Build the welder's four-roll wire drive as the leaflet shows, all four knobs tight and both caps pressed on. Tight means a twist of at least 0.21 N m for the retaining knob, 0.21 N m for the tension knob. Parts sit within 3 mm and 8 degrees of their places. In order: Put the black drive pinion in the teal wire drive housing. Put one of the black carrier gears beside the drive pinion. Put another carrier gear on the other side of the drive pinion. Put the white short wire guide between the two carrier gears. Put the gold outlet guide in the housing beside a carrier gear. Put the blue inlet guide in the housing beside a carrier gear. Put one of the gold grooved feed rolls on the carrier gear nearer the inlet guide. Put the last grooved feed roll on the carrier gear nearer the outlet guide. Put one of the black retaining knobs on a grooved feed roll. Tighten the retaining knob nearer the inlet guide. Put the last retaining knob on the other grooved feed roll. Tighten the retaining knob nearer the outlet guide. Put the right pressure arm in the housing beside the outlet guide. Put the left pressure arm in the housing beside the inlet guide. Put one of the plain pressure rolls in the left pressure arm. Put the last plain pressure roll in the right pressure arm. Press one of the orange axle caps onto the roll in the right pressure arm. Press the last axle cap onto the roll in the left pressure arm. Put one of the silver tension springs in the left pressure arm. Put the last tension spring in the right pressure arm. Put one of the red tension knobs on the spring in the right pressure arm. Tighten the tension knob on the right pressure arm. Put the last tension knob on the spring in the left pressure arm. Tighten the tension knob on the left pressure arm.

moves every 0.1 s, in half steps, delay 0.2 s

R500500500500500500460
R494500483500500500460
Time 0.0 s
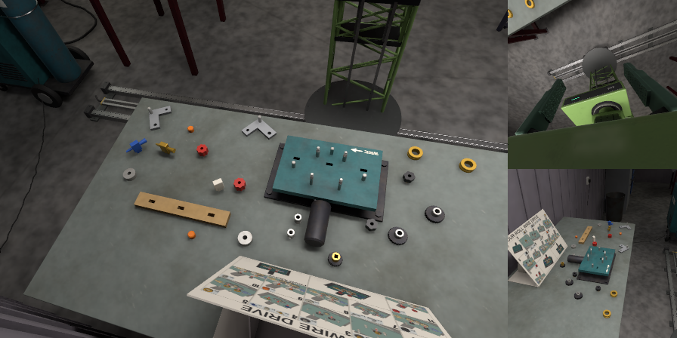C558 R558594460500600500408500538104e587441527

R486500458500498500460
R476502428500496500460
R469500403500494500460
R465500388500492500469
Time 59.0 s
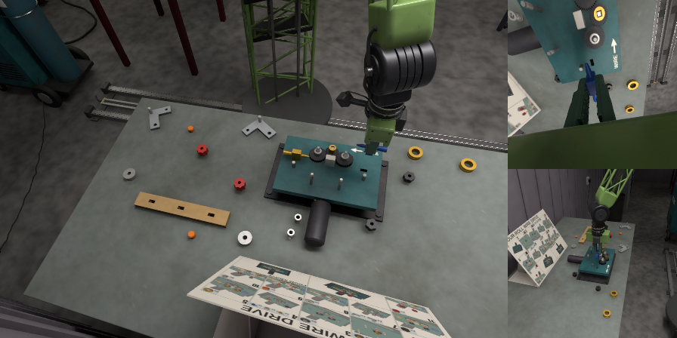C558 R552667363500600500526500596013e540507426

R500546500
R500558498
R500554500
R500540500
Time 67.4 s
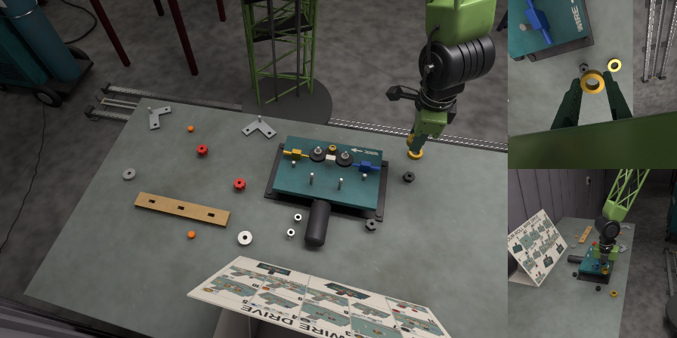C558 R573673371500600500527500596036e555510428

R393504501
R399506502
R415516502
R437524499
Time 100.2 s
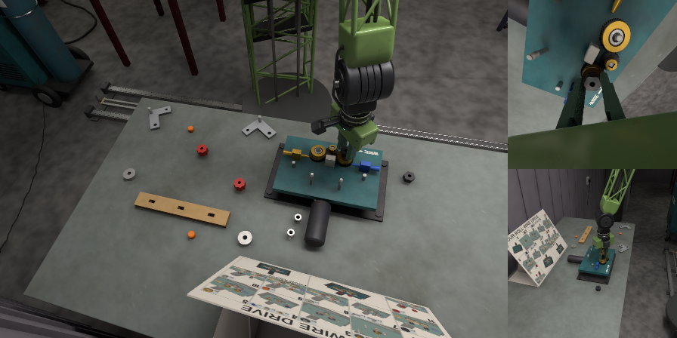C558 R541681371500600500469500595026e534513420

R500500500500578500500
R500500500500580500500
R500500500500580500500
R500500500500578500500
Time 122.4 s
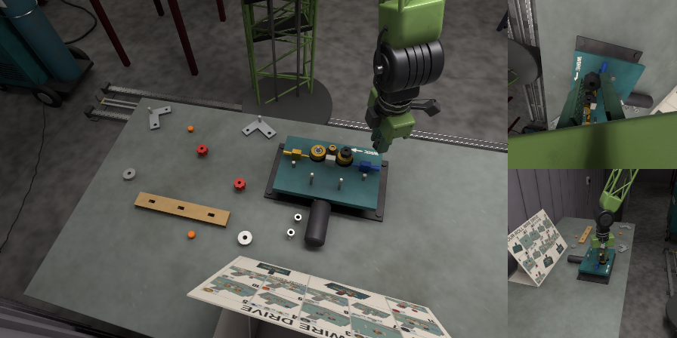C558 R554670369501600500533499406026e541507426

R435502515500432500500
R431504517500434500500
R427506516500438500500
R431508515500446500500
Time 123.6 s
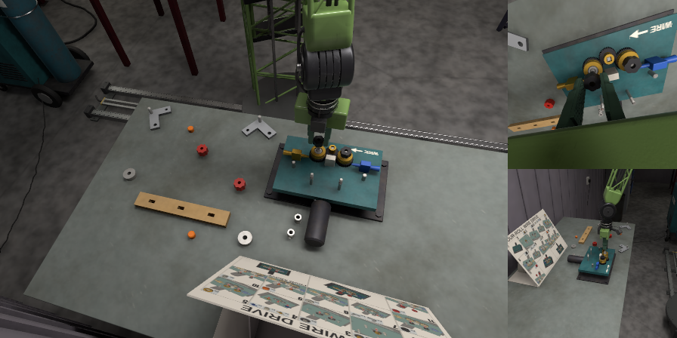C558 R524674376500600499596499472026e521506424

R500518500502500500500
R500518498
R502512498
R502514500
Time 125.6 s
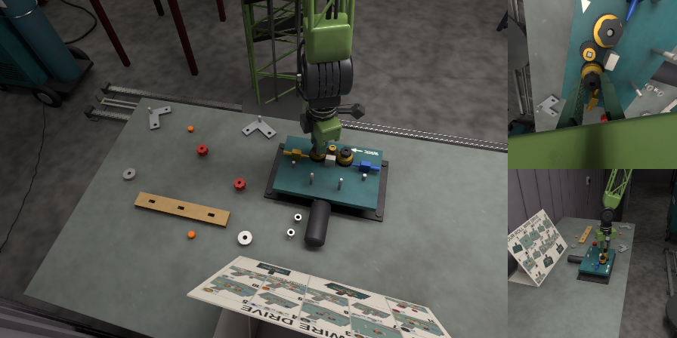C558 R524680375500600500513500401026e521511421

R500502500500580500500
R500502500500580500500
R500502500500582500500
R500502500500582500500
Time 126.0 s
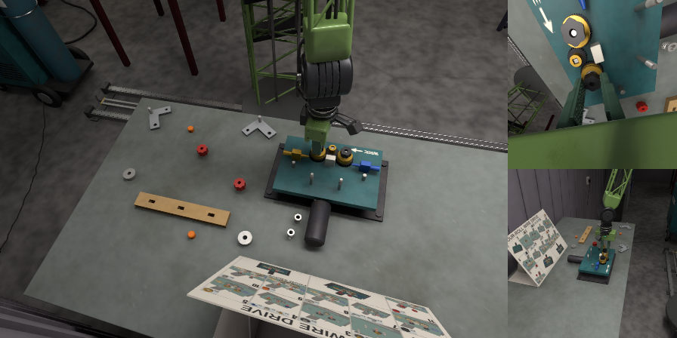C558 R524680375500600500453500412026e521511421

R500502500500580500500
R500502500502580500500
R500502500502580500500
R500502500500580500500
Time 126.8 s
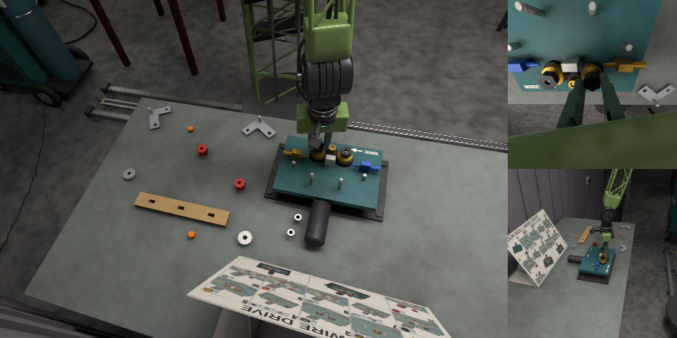C558 R524680376500600500401500517026e522511421

R500502500500580500500
R500502500500580500500
R500502500500580500500
R500502500500580500500
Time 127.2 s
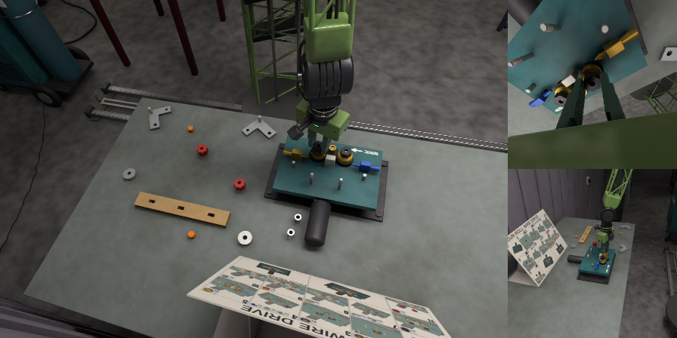C558 R525680375500600500430500571026e522511421

R500502500500580500500
R500502500500580500500
R500502500500580500500
R500502500500580500500
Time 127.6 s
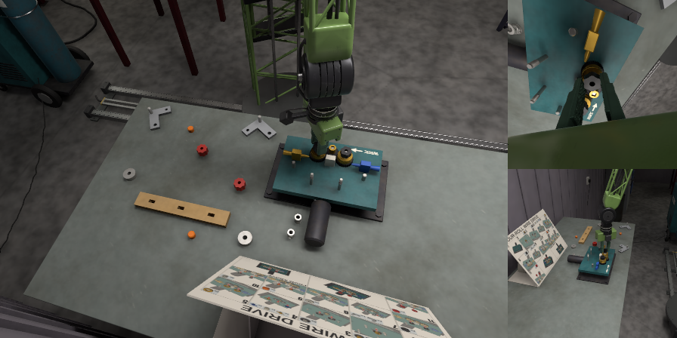C558 R525680375500600500485500599026e522511421

R500502500500580500500
R500502500500580500500
R500502500500578500500
R500502500500578500500
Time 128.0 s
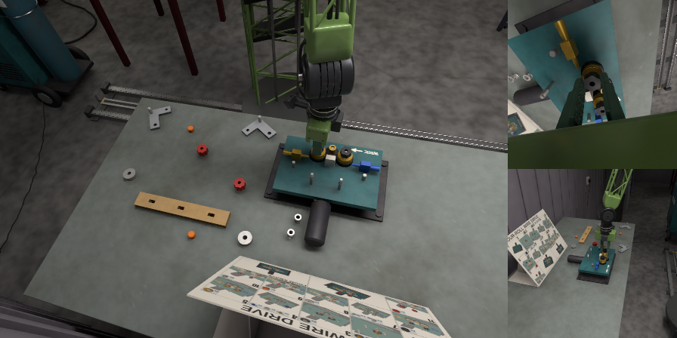C558 R525680375500600500545500589026e522511421

R500502500500580500500
R500502500500580498500
R500502500500568500500
R500502500500536500500
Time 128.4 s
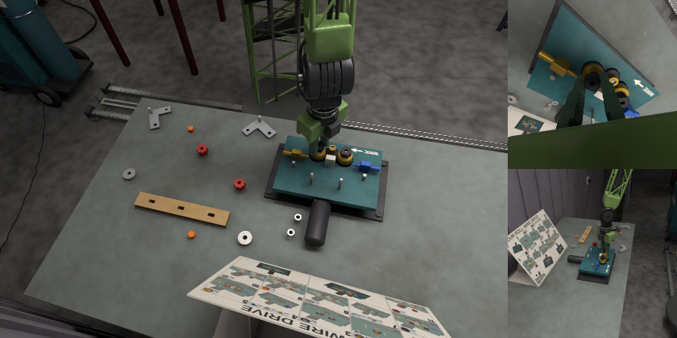C558 R524680375500600500588500547026e522511421

hold
hold
R500502500500498500510
R500500500500494500508
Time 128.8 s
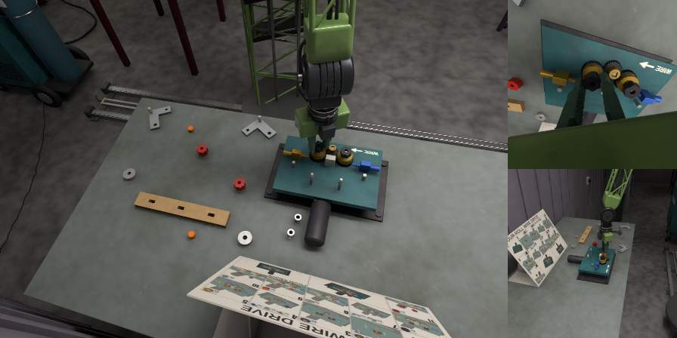C558 R524680375500600500597500525026e522511421

R500500500500480500500
R500500500500464500500
R500500500500446500500
R500500500500430500500
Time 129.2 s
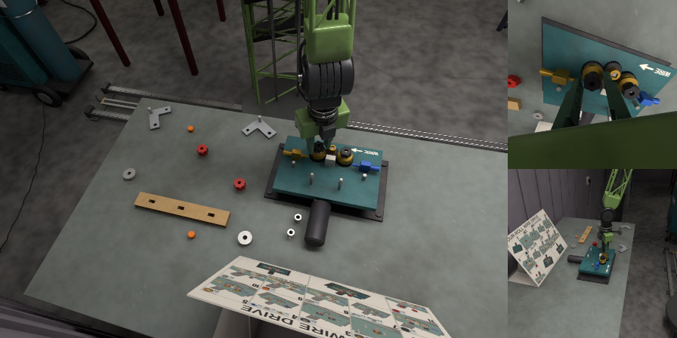C558 R524680375500600500594500535034e522511421

R500500500500422500500
R500500500500422500500
R500500500500422500500
R500500500500422500500
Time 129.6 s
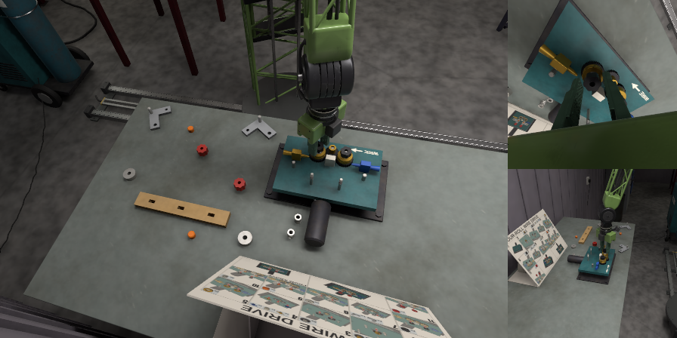C558 R524680375500600500562500578034e522511421

R500500500500422500500
R500500500500422500500
R500500500500422500500
R500500500500424500500
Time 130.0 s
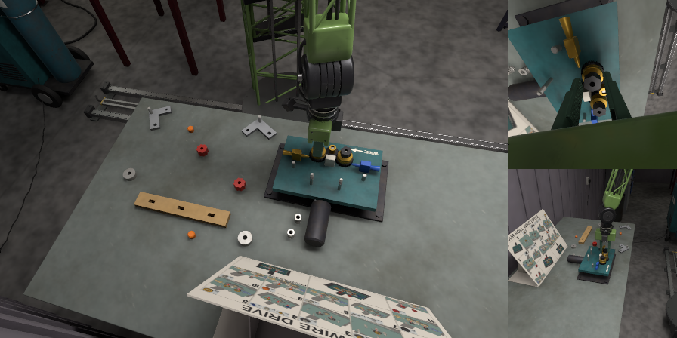C558 R524680375500600500506500600034e522511421

R500500500500424500500
R500500500500422500500
R500500500500422500500
R500500500502422500500
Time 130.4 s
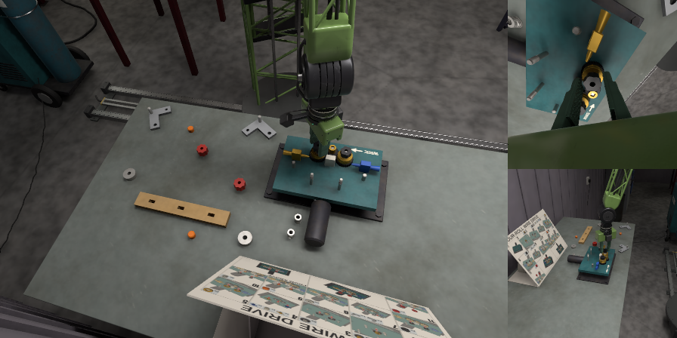C558 R524680375500600500449500586034e522511421

R500500500500422500500
R500500500500422500500
R500500500500422500500
R500500500500422500500
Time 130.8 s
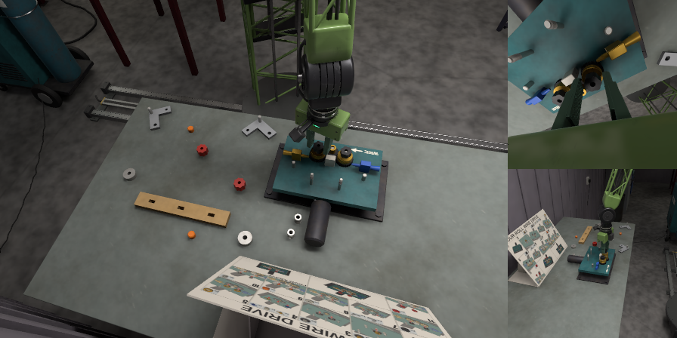C558 R524680375500600500409500541034e522511421

R500500500500422500500
R500500500500422500500
R500500500500422500500
R500500500500422500500
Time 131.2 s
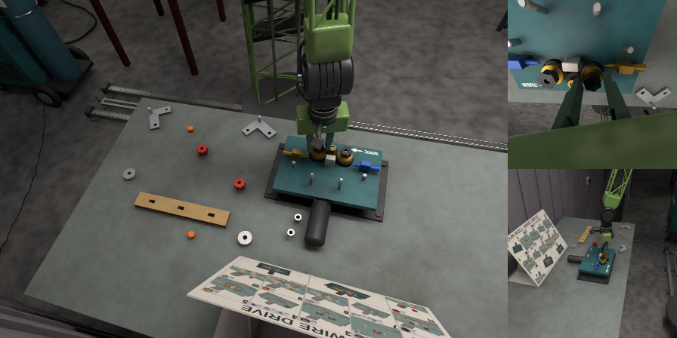C558 R525680375500600500402500481034e522511421

R500500500500422500500
R500500500500422500500
R500500500500422500500
R500500500500424500500
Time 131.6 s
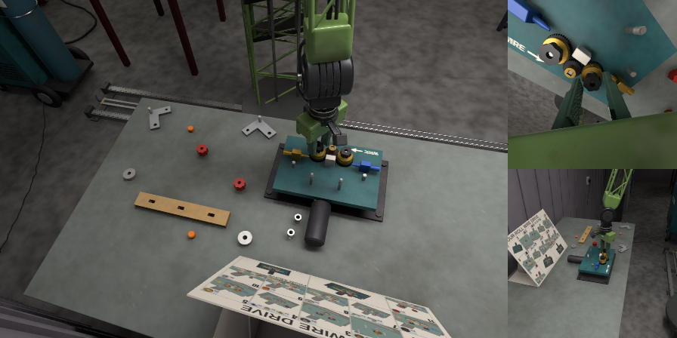C558 R525680375500600500430500429034e522511421

R500500500500424500500
R500500500500422500500
R500500500500422500500
R500500500500422500500
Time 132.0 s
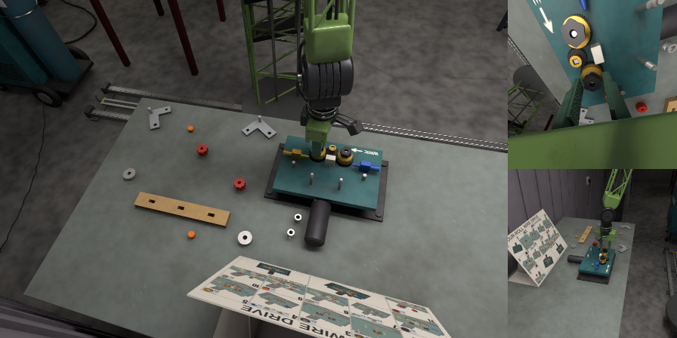C558 R524680375500600500483500402034e522511421

R500500500500422500500
R500500500500422500500
R500500500500422500500
R500500500500422500500
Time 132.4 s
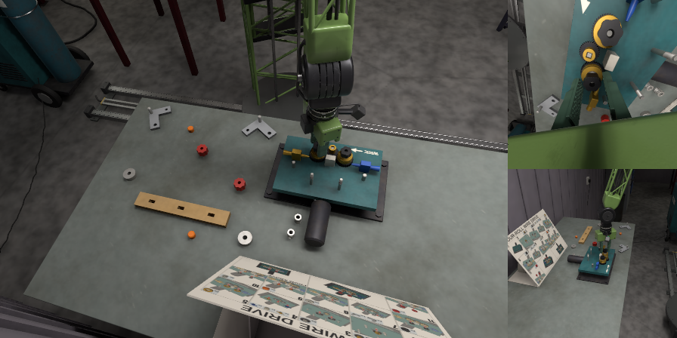C558 R524680375500600500542500409034e522511421

R500500500500422500500
R500500500500422500500
R500500500500422500500
R500500500500432500500
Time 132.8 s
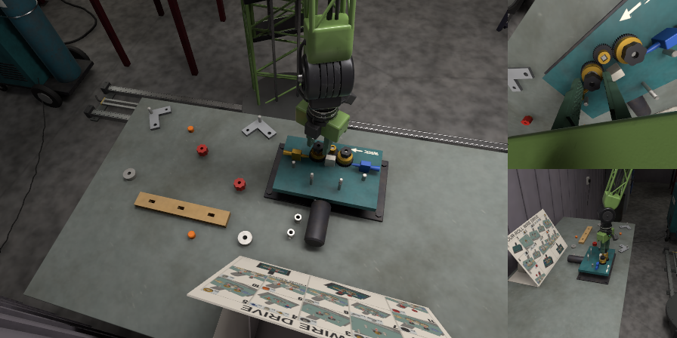C558 R524680375500600500587500450034e522511421

R500500500500464500500
R500500500500490500500
hold
hold
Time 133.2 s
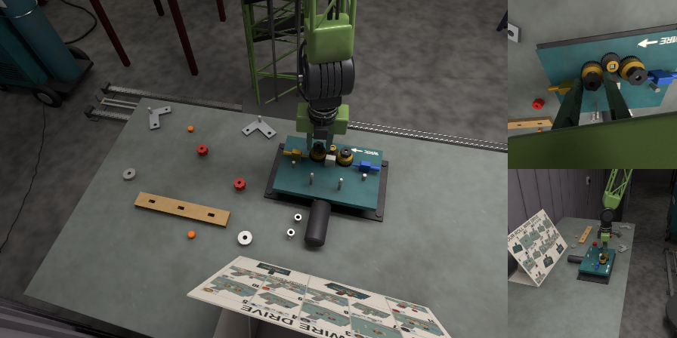C558 R525680375500600500599500487034e522511421

R500500502500502498481
R500500502498504498500
R500500500498510500500
R500500500500522500500
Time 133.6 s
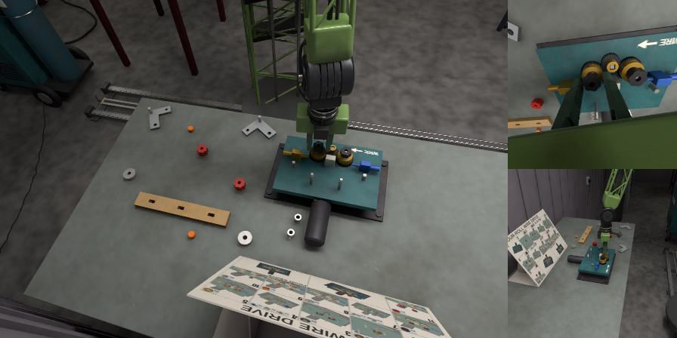C558 R524680376501600500599499486031e521511421

R500500500500546500500
R500500500500568500500
R500500500502578500500
R500500500502580500500
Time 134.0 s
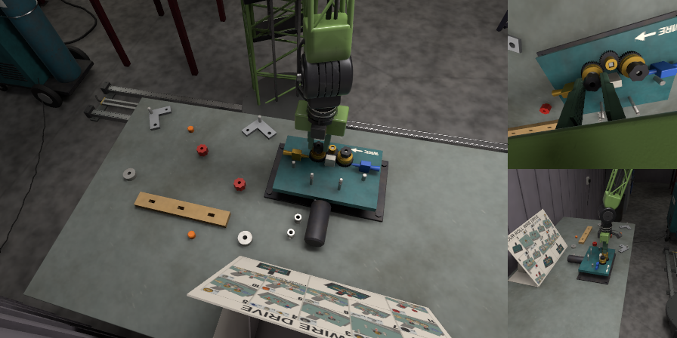C558 R525680376501600499592499461026e522511421

R500500500500578500500
R500500500500578500500
R500500500500580500500
R500500500500580500500
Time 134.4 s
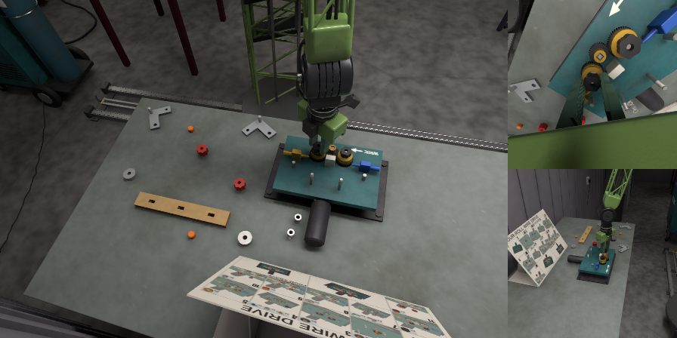C558 R525680375500600500552499415026e522511421

R500500500500578500500
R500500502502578500500
R500500502502580500500
R500500502500580500500
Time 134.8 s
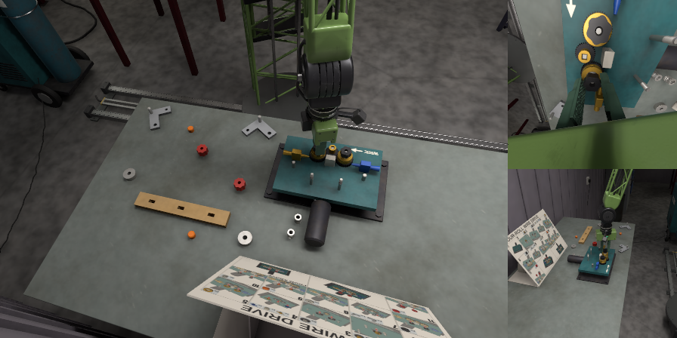C558 R525680375500600499494500400026e522511421

R500500502500578500500
R500500502502578498500
R500500502502580498500
R500500502500580500500
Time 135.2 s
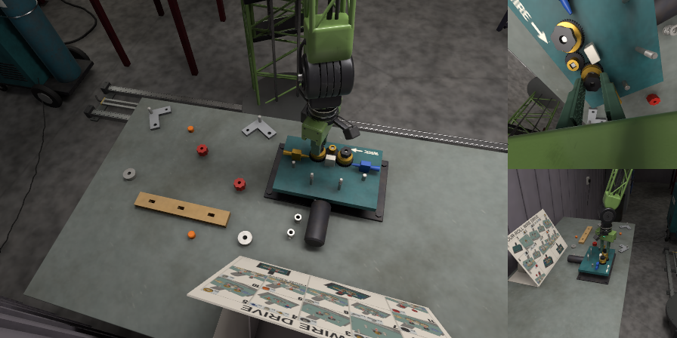C558 R525681375500600499437500422026e522511421

R500500502502578500500
R500500502502578498500
R500500502500580498500
R500500502500580500500
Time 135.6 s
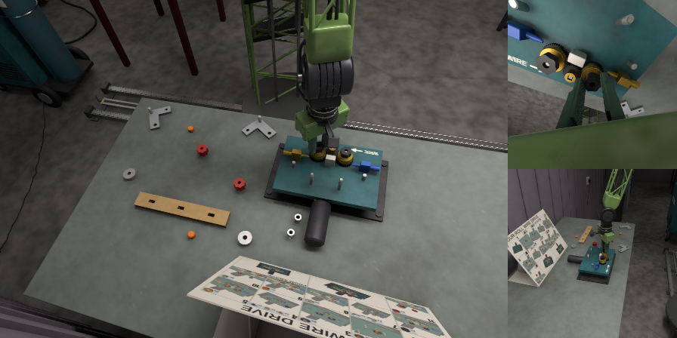C558 R524681375500600500404500472026e522511421

R500500502500578500500
R500500502500580498500
R500500502500580498500
R502500502500578498500
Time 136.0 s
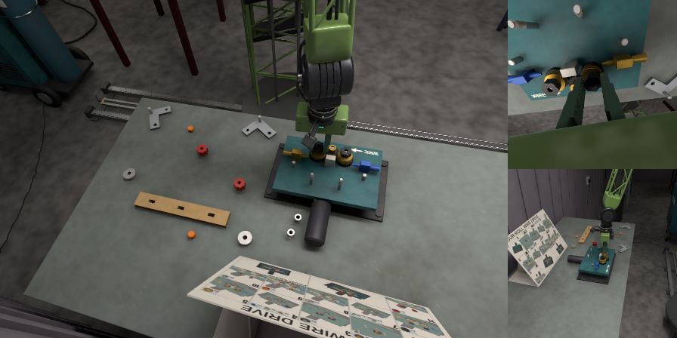C558 R524681375500600499406500533026e522511421

R502500502500578498500
R502500502500580498500
R502500502500580498500
R502500502500578498500
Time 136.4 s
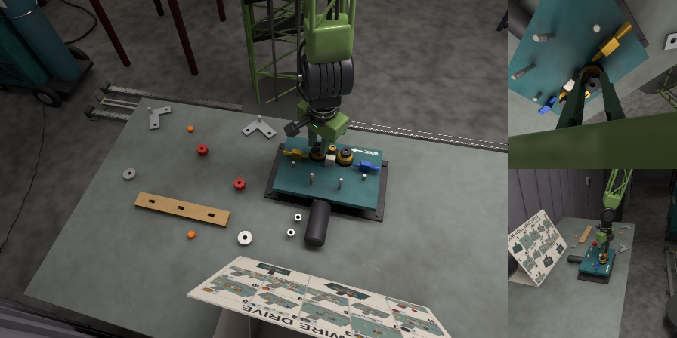C558 R524681375500600500442500581026e522511421

R502500502500578498500
R502500502500580498500
R502500502500580498500
R502500500500580500500
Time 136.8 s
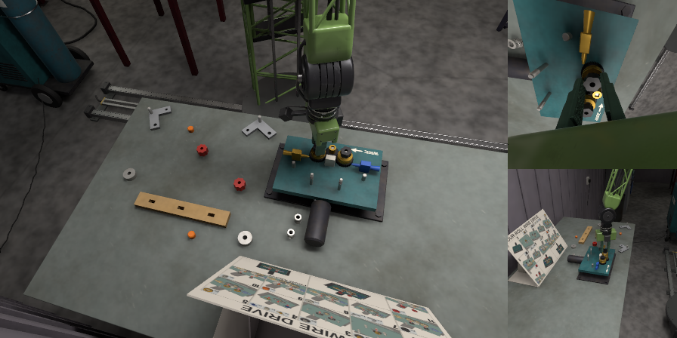C558 R524681375500600500500500600026e522511421

R502500500500578500500
R502500500500578500500
R502500500500580500500
R502500500500580498500
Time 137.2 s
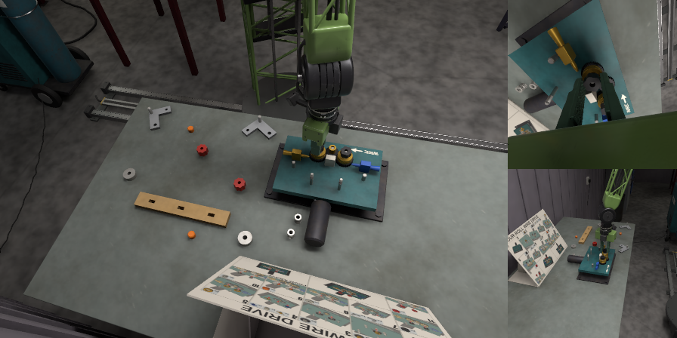C558 R524681375500600500557500582026e522511421

R502500500500578498500
R500500500500568500500
R500500500500540500500
hold
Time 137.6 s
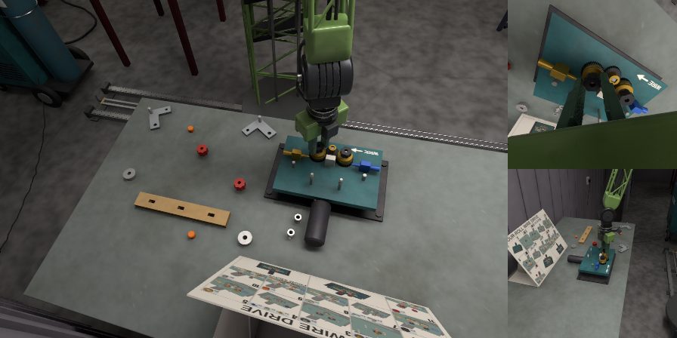C558 R524681376500600500594500535026e522511421

hold
R500500500500498500510
R500498500500494500508
R500498500500482500500
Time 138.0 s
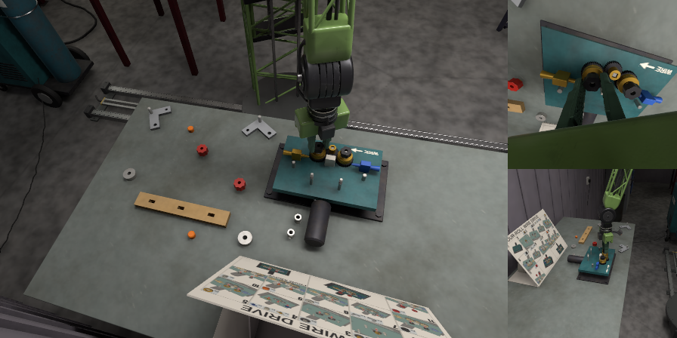C558 R524681376500600500597500524026e522511421

R500500500500466500500
R500502500500446500500
R500500500500428500500
R500500500500422500500
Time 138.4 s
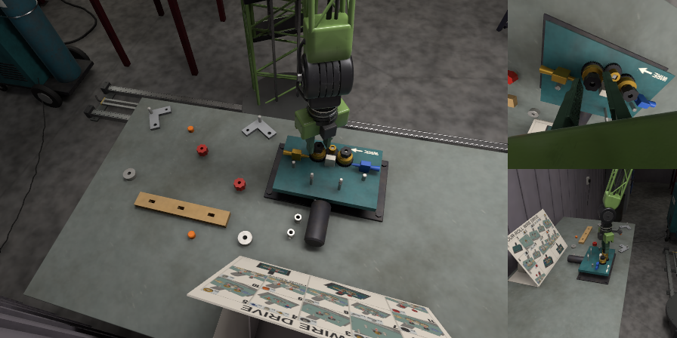C558 R524681376500600500590500543034e522511421

R500500500500422500500
R500500500500422500500
R500500500500422500500
R500500500500422500500
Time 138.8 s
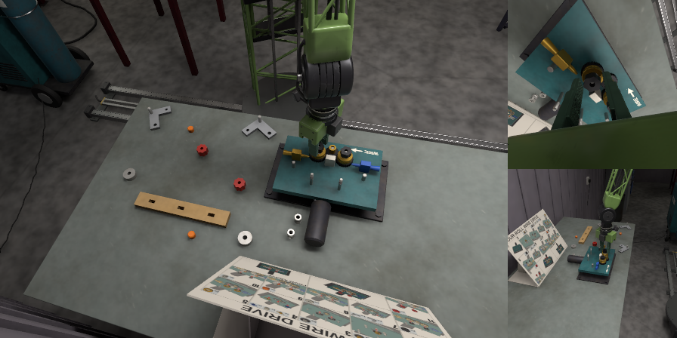C558 R524681376500600500550500587034e522511421

R500500500500422500500
R500500500500424500500
R500500500500424500500
R500500500500422500500
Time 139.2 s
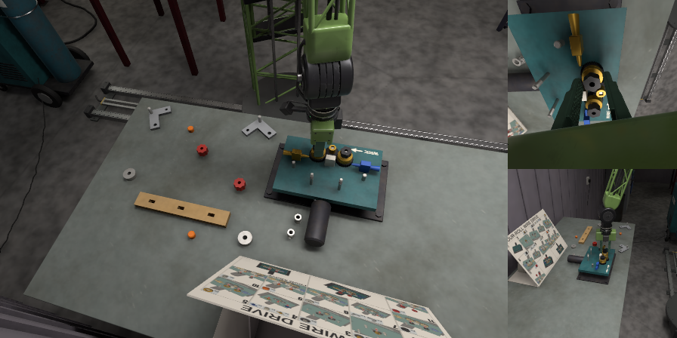C558 R524681376500600500492500600034e522511421

R500500500500422500500
R500500500500422500500
R500500500500422500500
R500500500500422500500
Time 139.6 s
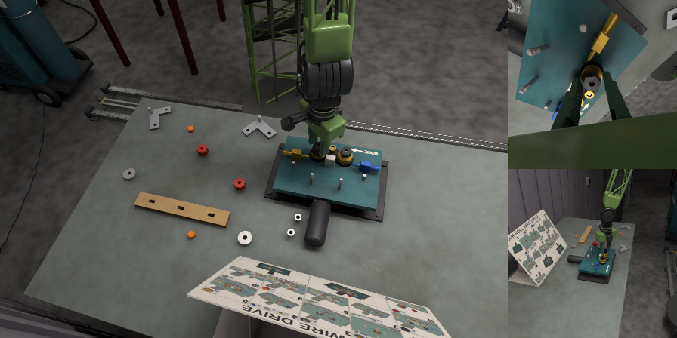C558 R524681376500600500436500577034e522511421

R500500500500422500500
R500500500500422500500
R500500500500422500500
R500500500500422500500
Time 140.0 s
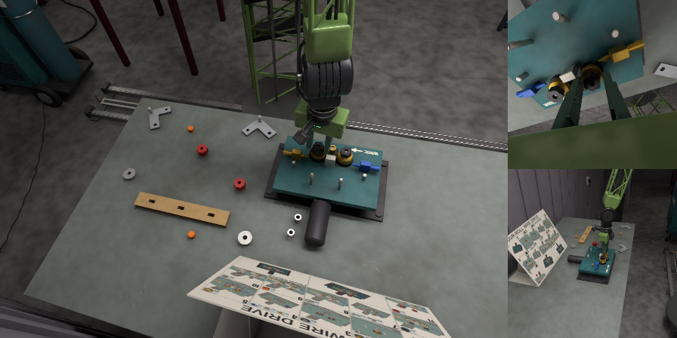C558 R524681376500600500404500527034e522511421

R500500500500422500500
R500500500500422500500
R500500500500422500500
R500500500500422500500
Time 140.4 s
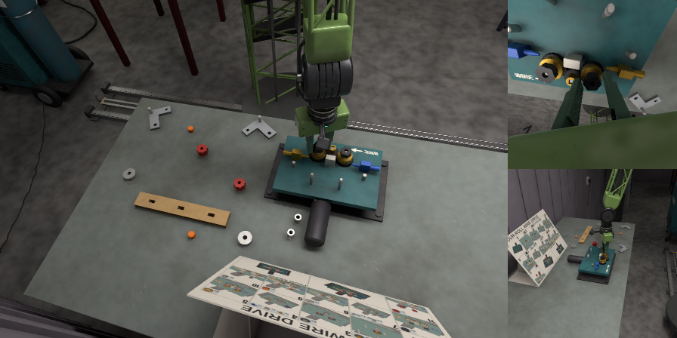C558 R524681376500600500406500467034e522511421

R500500500500422500500
R500500500500422500500
R500500500500424500500
R500500500500424500500
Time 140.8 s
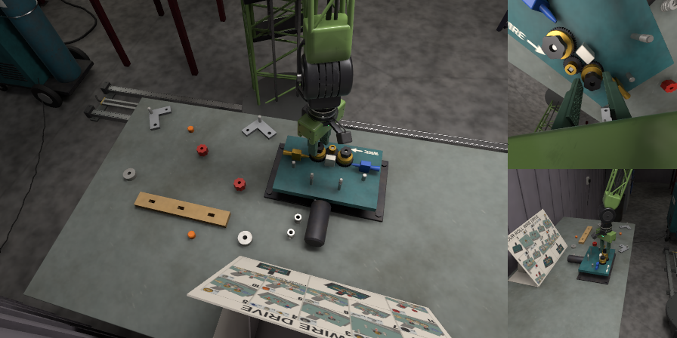C558 R524681376500600500441500419034e522511421

R500500500498422500500
R500500500498422500500
R500500500500422500500
R500500500500422500500
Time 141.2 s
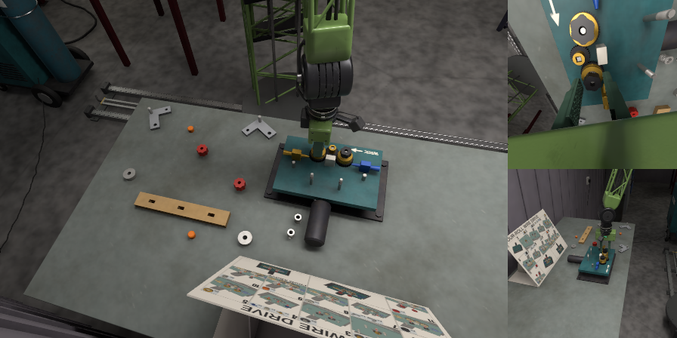C558 R524681376501600500498500400034e521511421

R500500500500422500500
R500500500500422500500
R500500500500422500500
R500500500500422500500
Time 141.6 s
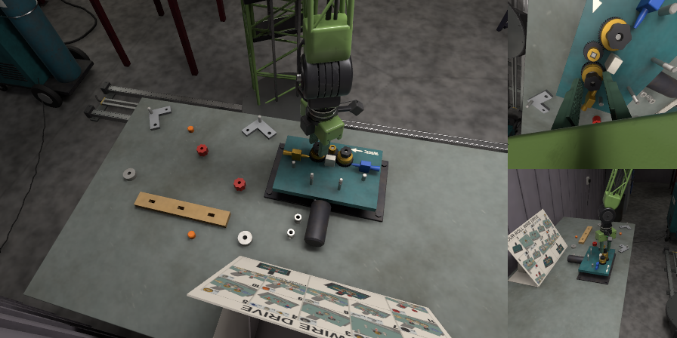C558 R524680376501600500555500417034e521511421

R500500500500422500500
R500500500498422500500
R500500500498432500500
R500500500500462500500
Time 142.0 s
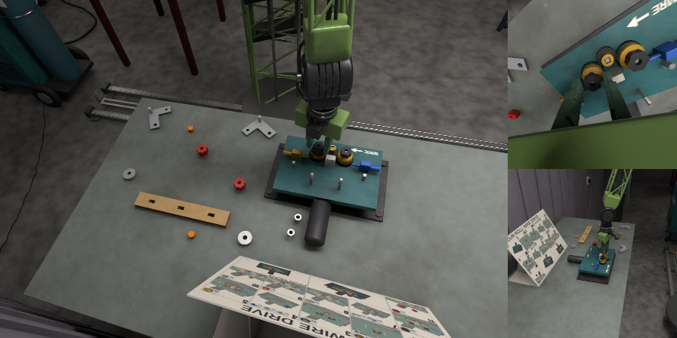C558 R524681376500600500593500463034e522511421

hold
hold
hold
R500498500500502500481
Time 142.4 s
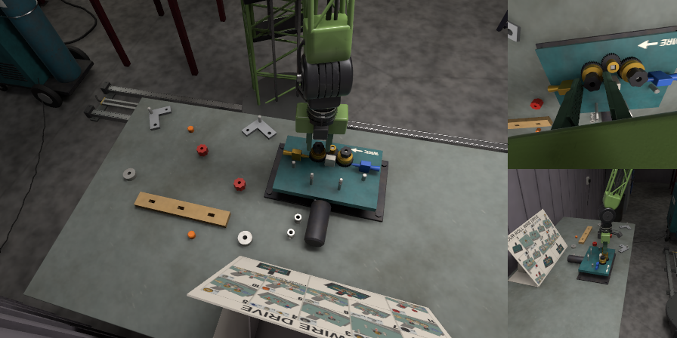C558 R524681376501600500599499487034e522511421

R500498500500504500500
R500500500500510500500
R500500500500522500500
R500500500500546500500
R500500500500568500500
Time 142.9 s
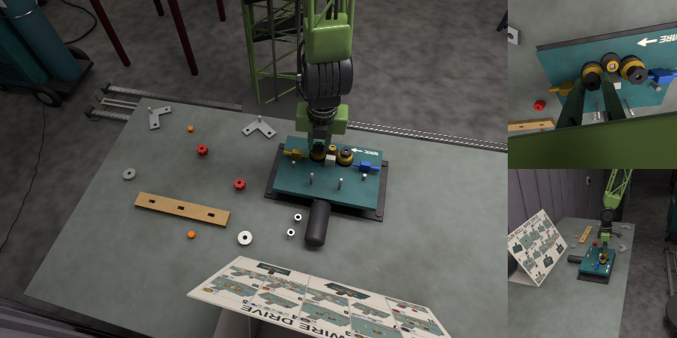C558 R524680376501600500597499478027e522511421

R500500500500578500500
R500500500500578500500
R500500502500578500500
R500500502500580500500
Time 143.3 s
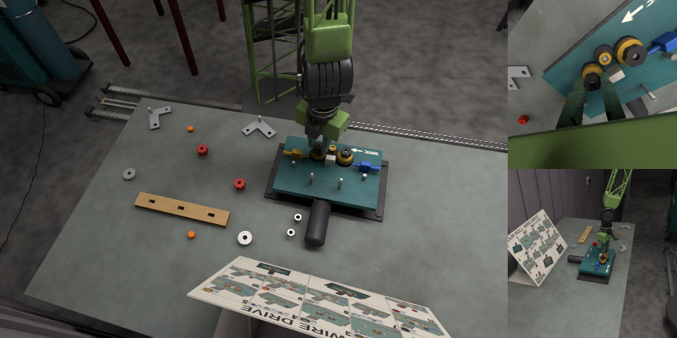C558 R525680375500600500570499429027e522511421

R500500502502580500500
R500500502502578500500
R500500502500578500500
R500500502500580500500
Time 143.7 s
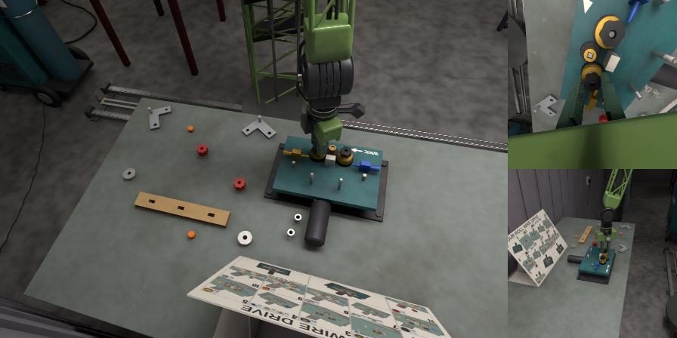C558 R525680375500600499517499401027e522511421

R500500502502580500500
R500500502502580500500
R500500502500578500500
R500500502500578500500
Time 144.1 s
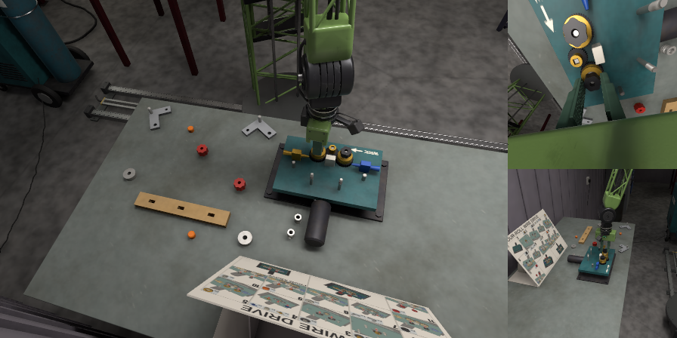C558 R525680375500600499456499410027e522511421

R500500502500580498500
R500500502500580498500
R500500502502578500500
R500500502502578500500
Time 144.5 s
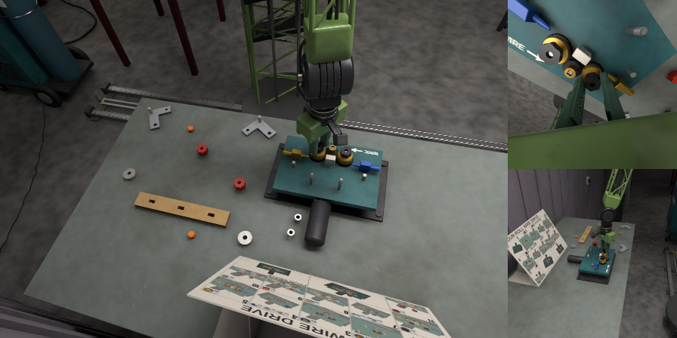C558 R524681375500600499412500452027e522511421

R500500502500580498500
R500500502500580498500
R502500502500578498500
R502500502500578498500
